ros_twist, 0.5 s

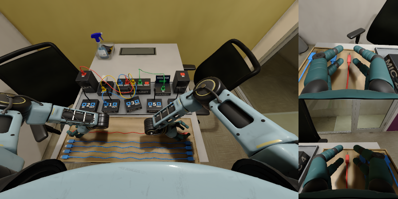R 294 -207 76, 0 -91 -42, -100 0 0, 23, tips 19 -19 131, 19 20 131, -19 20 131, -19 -20 131. L 308 441 78, -5 91 -42, 100 5 0, 23, tips 19 20 131, 19 -19 131, -19 -20 131, -19 20 131. Base. Head 0 57. Camera 123 1 686, 54 0 -84, 0 -100 0

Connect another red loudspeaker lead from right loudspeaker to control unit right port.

right_twist: {linear: {x: 0.002, y: -0.002, z: -0.003}, angular: {x: 0.00, y: 0.00, z: 0.00}}
right_gripper: {position: 0.023}
right_thumb: {thumb_x: 0.000, thumb_y: 0.000, thumb_z: 0.000}
right_index: {index_x: 0.000, index_y: 0.000, index_z: 0.000}
right_middle: {middle_x: 0.000, middle_y: 0.000, middle_z: 0.000}
right_ring: {ring_x: 0.000, ring_y: 0.000, ring_z: 0.000}
left_twist: {linear: {x: 0.000, y: 0.002, z: -0.002}, angular: {x: 0.00, y: -0.01, z: -0.01}}
left_gripper: {position: 0.023}
left_thumb: {thumb_x: 0.000, thumb_y: 0.000, thumb_z: 0.000}
left_index: {index_x: 0.000, index_y: 0.000, index_z: 0.000}
left_middle: {middle_x: 0.000, middle_y: 0.000, middle_z: 0.000}
left_ring: {ring_x: 0.000, ring_y: 0.000, ring_z: 0.000}
cmd_vel: {linear: {x: 0.000, y: 0.000}, angular: {z: 0.000}}
head: {pan: 0.00, tilt: 0.00}
